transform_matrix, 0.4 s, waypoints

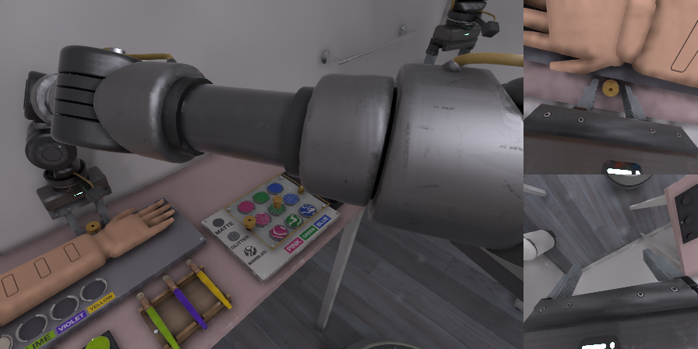R 506 -279 229, 0 0 -100, 0 100 0, 110. L 571 610 18, 0 0 -100, -29 96 0, 43. Base. Camera 20 497 521, 69 -37 -63, -45 -89 2
right matrix: -1.000 0.000 -0.001 0.506 0.000 1.000 0.000 -0.279 0.001 0.000 -1.000 0.229; gripper: 0.110
left matrix: -0.958 -0.288 0.000 0.571 -0.288 0.958 -0.003 0.610 0.001 -0.003 -1.000 0.018; gripper: 0.043
base: 0.000 0.000 0.000

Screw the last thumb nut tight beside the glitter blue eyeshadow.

left matrix: -0.961 -0.278 -0.003 0.570 -0.278 0.961 0.001 0.610 0.002 0.002 -1.000 0.015
